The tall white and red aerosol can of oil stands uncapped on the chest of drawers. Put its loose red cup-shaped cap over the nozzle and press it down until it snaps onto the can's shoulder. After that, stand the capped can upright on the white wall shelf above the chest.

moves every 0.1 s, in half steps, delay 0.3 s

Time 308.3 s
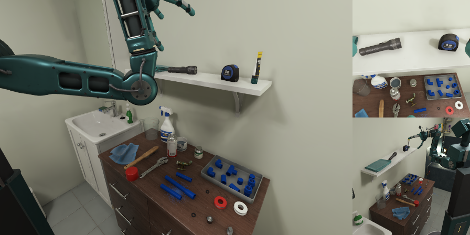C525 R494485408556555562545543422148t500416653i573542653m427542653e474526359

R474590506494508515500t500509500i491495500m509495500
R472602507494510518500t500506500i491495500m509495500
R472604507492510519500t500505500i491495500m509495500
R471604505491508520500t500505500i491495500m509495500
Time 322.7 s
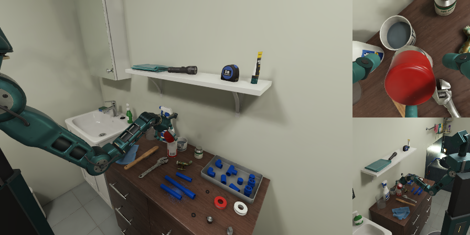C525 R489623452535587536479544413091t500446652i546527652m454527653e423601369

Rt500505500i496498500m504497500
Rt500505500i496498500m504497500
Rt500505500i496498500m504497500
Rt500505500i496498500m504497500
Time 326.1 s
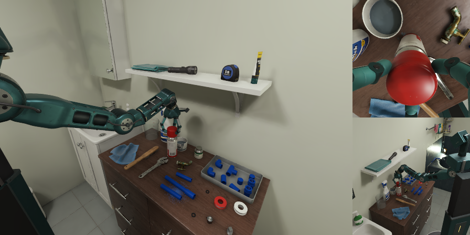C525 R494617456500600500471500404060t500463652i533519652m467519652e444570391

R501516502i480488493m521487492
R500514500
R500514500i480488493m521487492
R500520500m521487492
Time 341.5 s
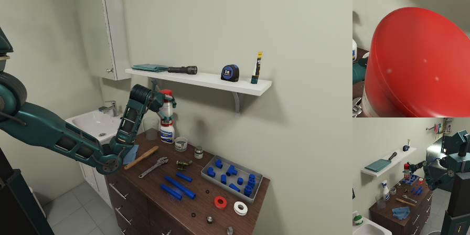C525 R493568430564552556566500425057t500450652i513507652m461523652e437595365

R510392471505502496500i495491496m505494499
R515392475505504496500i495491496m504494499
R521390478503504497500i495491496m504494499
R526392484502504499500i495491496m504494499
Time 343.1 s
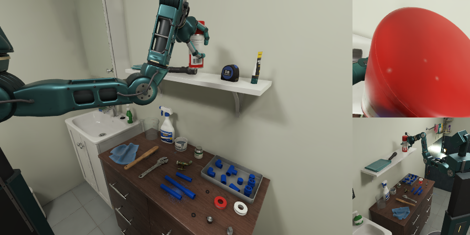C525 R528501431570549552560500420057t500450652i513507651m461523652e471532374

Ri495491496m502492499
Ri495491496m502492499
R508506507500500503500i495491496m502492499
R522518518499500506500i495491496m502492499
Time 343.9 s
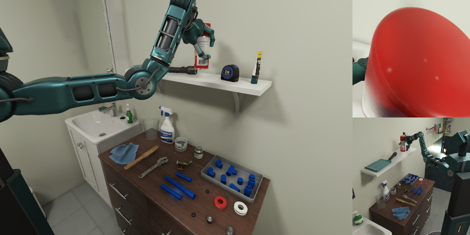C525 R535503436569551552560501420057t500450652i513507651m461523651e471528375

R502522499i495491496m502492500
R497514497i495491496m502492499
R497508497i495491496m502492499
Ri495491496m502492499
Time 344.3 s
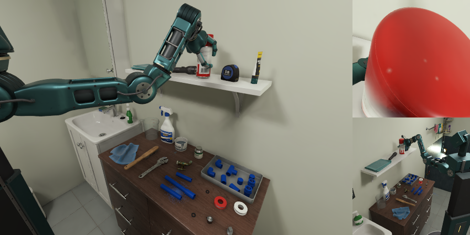C525 R538512438568553551560501420057t500450652i513507651m461523652e471531375

Ri495491496m502492499
R500502500i495491496m501492499
Ri495491496m501492500
Rt500505500i497496498m501496500
Rt500499500i499500500m501500500
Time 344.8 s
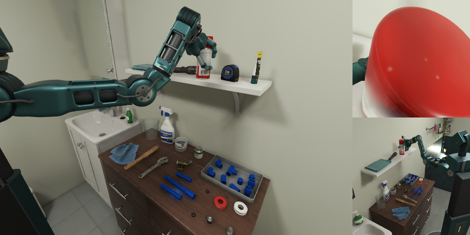C525 R537514438568553551560501420057t500450652i513507652m461523652e470533375

Ri501500500m499500500
Rt500499500i501501500m498501500
Rt500499500i502501500m497501500
Rt500498500i503502500m497502500
Rt500492500i513507500m492505500
Rt500485500i524514500m488507501
Rt500484500i529517500m485509501
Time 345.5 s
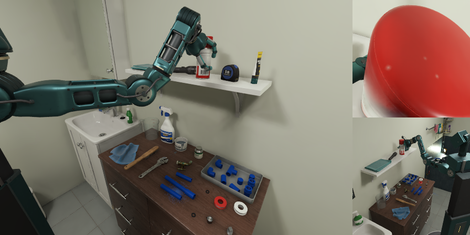C525 R537514438567553551560501420063t500446652i515509652m459524652e470533375

R500500500t500487500i531518500m485509500
Rt500490501i525514500m489507500
Rm495503500
Rt500498500m499500500
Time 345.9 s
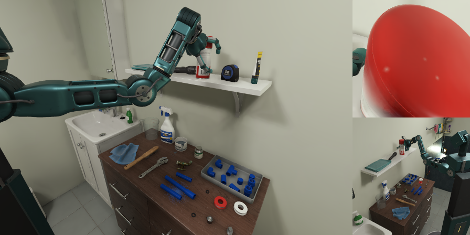C525 R538514438567553551560501420103t500430652i540523653m445532653e470534375

Rt500502500m502499500
R489498493t500505500
R475496482t500505500
R457490466t500505500
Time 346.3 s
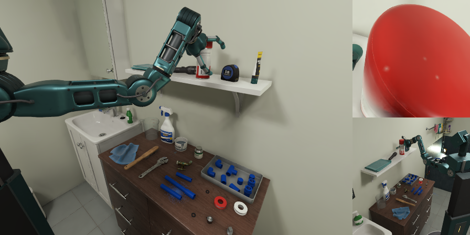C525 R538514438567553551560501420129t500423653i560534653m438536653e470534375

R440486451
R428482443
R420482436502500499500
R420482436502500496500
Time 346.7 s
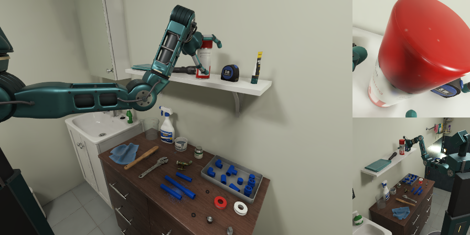C525 R531513433568553551560501420124t500429653i560535653m439535653e471537374

R424484441505500493500
R434484450505500493500
R449488462
R468492477
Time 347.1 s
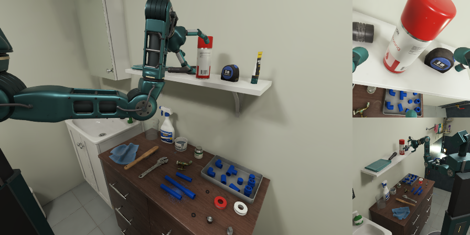C525 R515509421569550552560501420123t500430653i560535653m439535653e471544371

R485496491
hold
hold
hold
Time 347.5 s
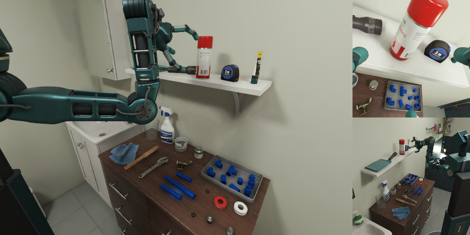C525 R506507414570547553560501420123t500430653i560535653m439535653e472546367

hold
hold
hold
hold
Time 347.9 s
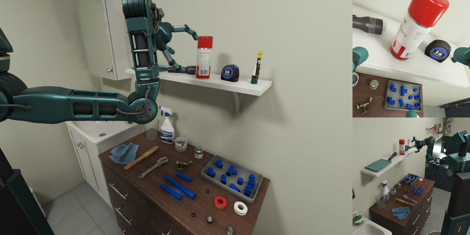C525 R506507414570548553560501420123t500430653i560535653m439535653e472545368

hold
hold
hold
hold
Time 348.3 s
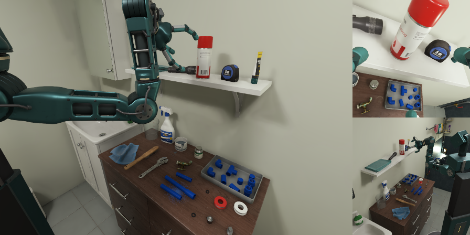C525 R506507414570548553560501420123t500430653i560535653m439535653e472545368

hold
hold
hold
hold
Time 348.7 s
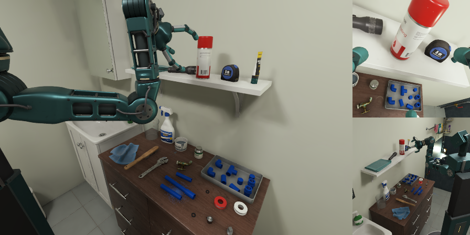C525 R506507414570548553560501420123t500430653i560535653m439535653e472545368

done
